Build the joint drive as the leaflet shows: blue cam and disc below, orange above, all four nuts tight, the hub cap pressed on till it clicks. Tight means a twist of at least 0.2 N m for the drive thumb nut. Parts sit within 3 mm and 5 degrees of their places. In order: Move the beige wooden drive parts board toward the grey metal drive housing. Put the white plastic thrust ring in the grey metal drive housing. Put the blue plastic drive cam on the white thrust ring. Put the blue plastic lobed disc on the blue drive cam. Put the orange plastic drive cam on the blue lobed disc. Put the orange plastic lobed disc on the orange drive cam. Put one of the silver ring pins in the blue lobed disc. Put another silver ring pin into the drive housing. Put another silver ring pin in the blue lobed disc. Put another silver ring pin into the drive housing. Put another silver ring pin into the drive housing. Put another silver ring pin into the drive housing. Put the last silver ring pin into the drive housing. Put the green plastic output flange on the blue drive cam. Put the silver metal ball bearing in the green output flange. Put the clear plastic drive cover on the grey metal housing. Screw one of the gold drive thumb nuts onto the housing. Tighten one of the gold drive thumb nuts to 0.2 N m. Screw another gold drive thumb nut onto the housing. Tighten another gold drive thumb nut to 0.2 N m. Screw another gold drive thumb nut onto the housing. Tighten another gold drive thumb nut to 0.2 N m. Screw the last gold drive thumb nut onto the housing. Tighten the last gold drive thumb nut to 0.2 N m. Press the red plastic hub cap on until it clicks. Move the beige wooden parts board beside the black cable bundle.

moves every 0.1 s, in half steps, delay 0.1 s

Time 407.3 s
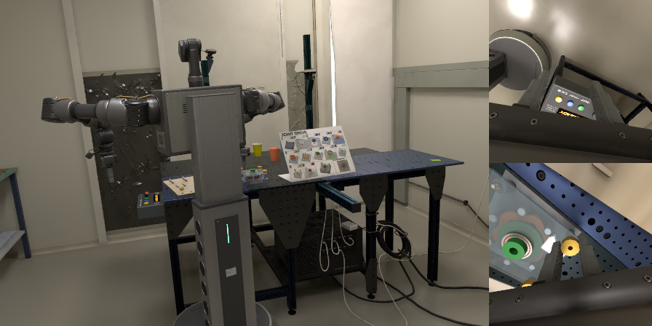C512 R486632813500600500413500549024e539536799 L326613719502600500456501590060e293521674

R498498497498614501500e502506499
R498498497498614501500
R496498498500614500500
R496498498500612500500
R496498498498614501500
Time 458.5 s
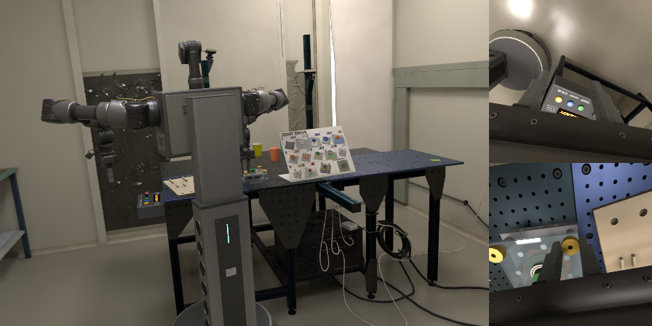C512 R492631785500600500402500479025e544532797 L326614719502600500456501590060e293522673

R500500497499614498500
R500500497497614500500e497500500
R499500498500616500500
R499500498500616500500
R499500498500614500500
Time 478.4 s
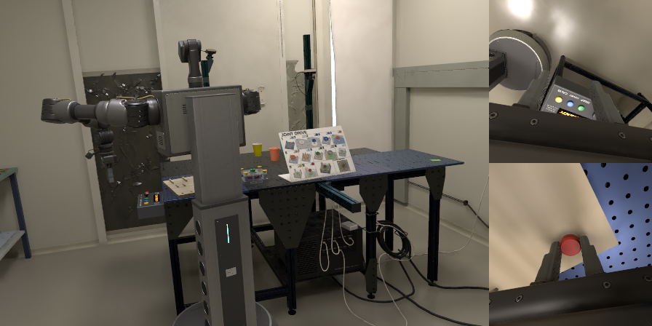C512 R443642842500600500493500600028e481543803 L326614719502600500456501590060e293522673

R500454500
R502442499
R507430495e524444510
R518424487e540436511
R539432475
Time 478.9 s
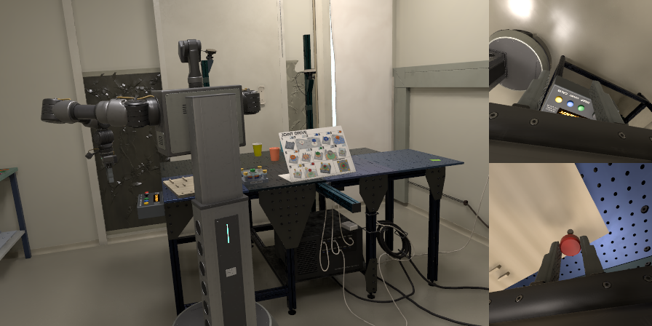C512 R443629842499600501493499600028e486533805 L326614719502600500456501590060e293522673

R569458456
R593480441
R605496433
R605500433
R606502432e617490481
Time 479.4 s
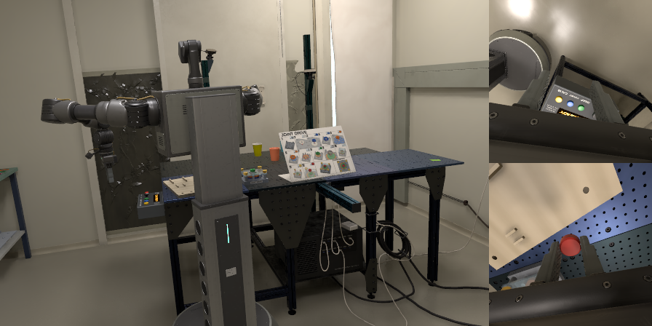C512 R461619830499600501493499600028e512524806 L326613719502600500456501590060e293522673

R603500432
R605500430
R600502434
R595504440
R582510447
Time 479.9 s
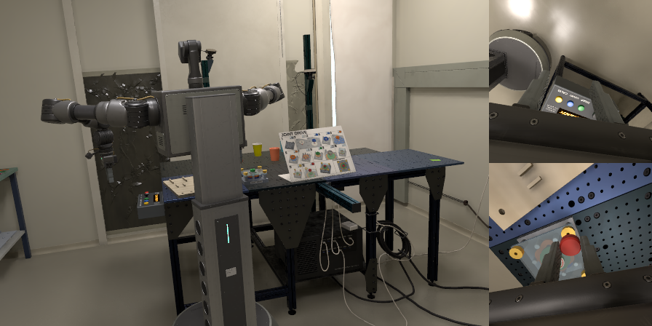C512 R488619812499600501493499600028e542524798 L326613719502600500456501590060e293522673

R563518458
R541522471
R522524487499500498500
R508520497
R502510499
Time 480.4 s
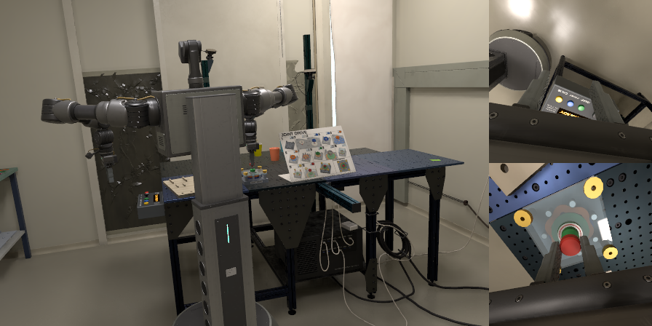C512 R503624802500600500493500600028e556528790 L326613719502600500456501590060e293522673

hold
hold
hold
hold
R498504501
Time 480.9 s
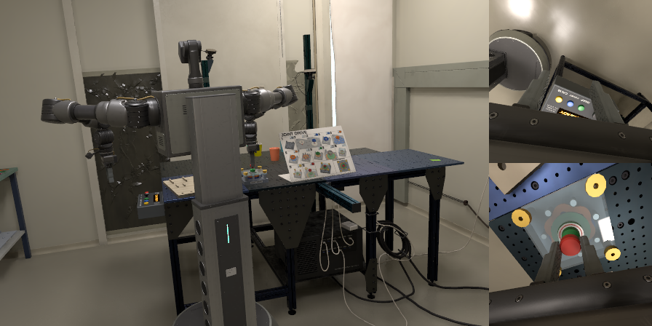C512 R503625802500600500493500600028e556528791 L326613719502600500456501590060e293522673

R500508500502500499500
R500510500
R500510500
R500510500e498500501
R500510500e497498502
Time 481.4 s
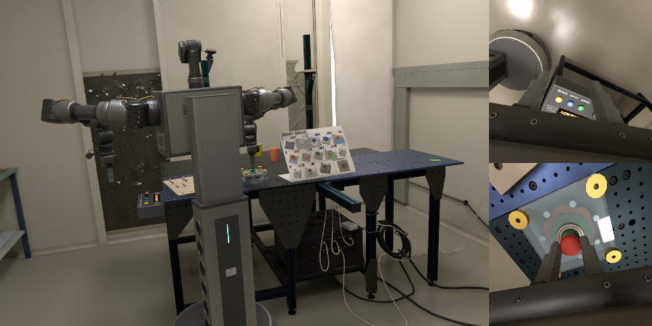C512 R503627802500600501493500600028e555529791 L326613719502600500456501590060e293522673

R500510500
R500510500
R500510500
R500512500
hold
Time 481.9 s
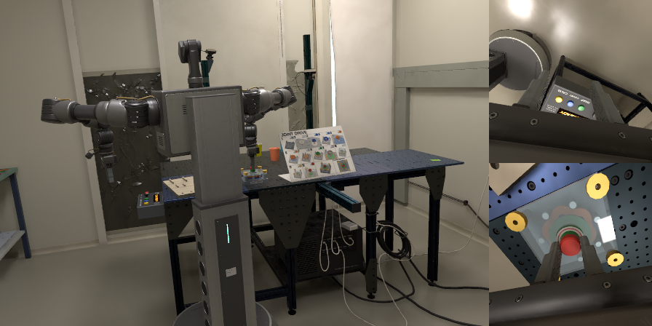C512 R503629802500600501493499600028e554529792 L326613719502600500456501590060e293522673

hold
R500508500
R500502500
R500498500
R500494500
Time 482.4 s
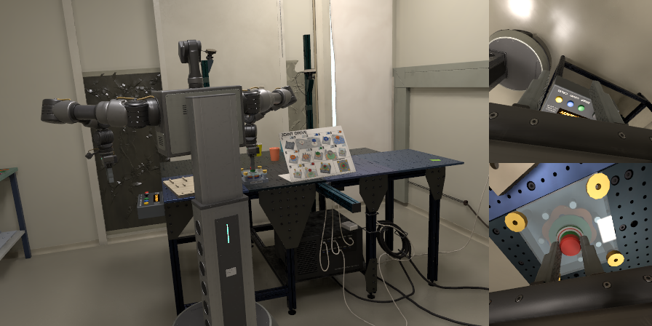C512 R503629802500600501493499600028e554530791 L326614719502600500456501590060e293522673

R500492500
hold
hold
R500500500
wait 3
R500498500500500500540 L510502510501516502540
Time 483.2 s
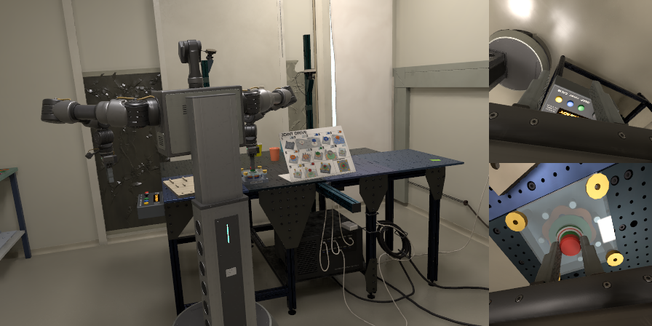C512 R503628802500600501493500600028e554529791 L326613719502600500456501590060e293522673

R500496500500500500540 L521502522502536503540
R500490500500500500540 L537504542501562502540
R500482500500500500540 L549504556500584500540
R498470501500500500540 L558506564500596500529e532492593
R491462504498498501540 L560506568501600502500
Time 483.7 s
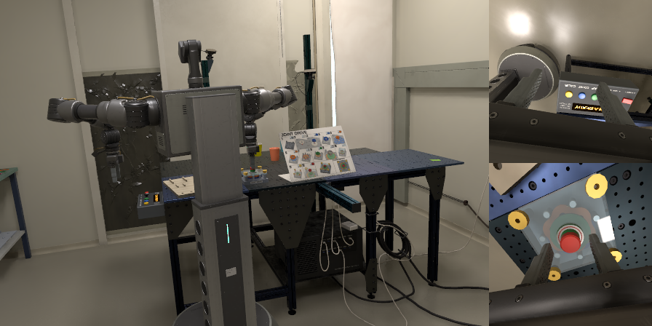C512 R503626802500600501493499600061e555528791 L333614727501600500496500600088e296522685

R472468512500490500527 L560506568501600502500
R452478522500484500500 L561506565500602500500
R436488531500482500500 L560506568500602500500
R432496531500482500500 L559508569500602500500e553494578
R432500531500480500500 L560508568502602499500e556492573
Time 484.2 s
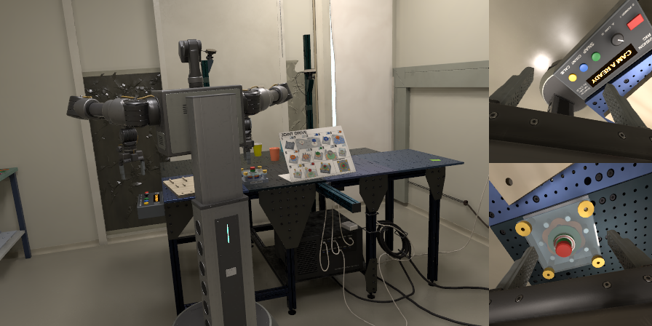C512 R494619807500600501483499599102e547524795 L349616744500600500578501563103e308522709

R432500531500480500500 L562506566502602499500
R433500530500480500500 L561504565502602499500
R435502529500480500500 L559504566500602500500
R442514526500482500500e438502517 L559506566500600500500
R455528522500486500500e446510514 L563508568502602499500e578490558
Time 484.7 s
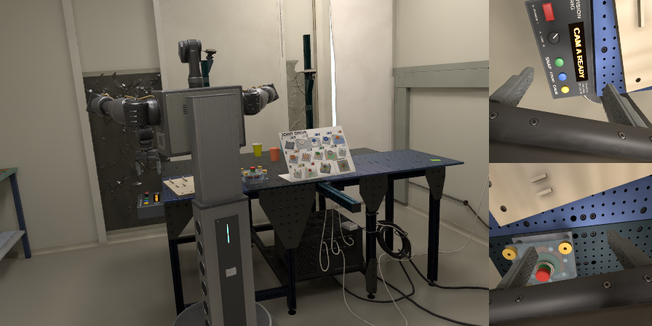C512 R476620815500600500466500594102e529524803 L365618762500600500597500475103e325520727

R475538513 L559514566502600499500
R491542504 L557522563503596500500
R500540500 L540544543501568502500
R502532499 L525560524500540500500
R500522500 L507556510
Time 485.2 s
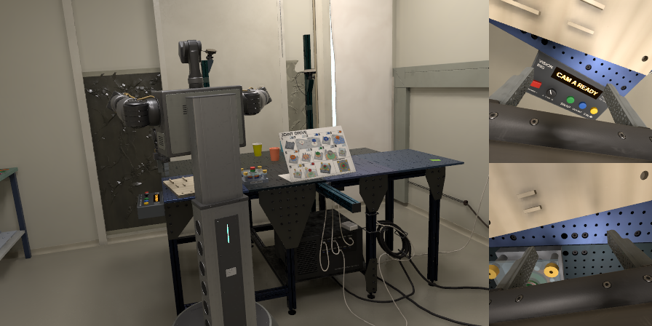C512 R470629818500600500460500592102e520529805 L380623778500600500547500412103e345521740

R499512498 L500538503502504499500
R499506498 L497520500
L500506497
hold
hold
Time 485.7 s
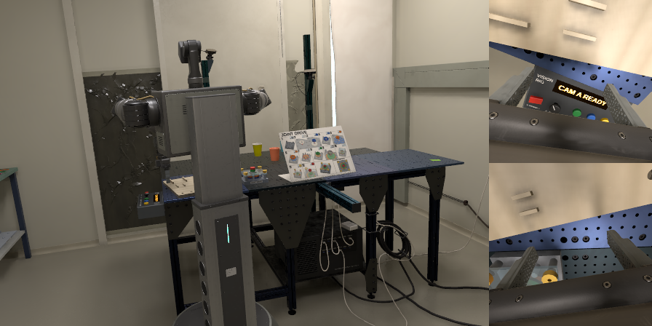C512 R470633818500600500460500592102e520532805 L381633779500600500540500408103e347528741

hold
R499508498503498498500 L500508500500500503500
R500518497504498495500 L500520500
R502532499 L503534500500500503500
R500542500 L500542500
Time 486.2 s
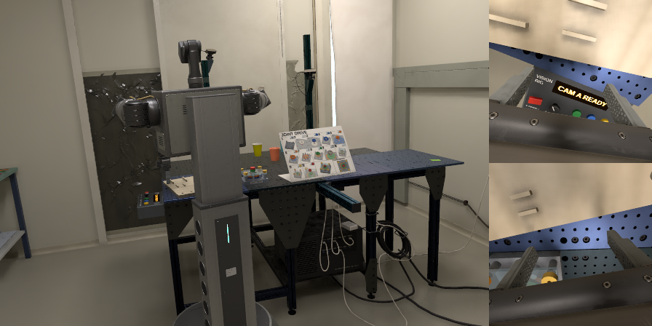C512 R470634818502600502459499591102e519533805 L381634779499600499540500408103e348529742

R497544500 L500544500
R499540498 L500540500
R499530498 L503532500
R499524498 L503522500
R496514498e493502500 L503514500
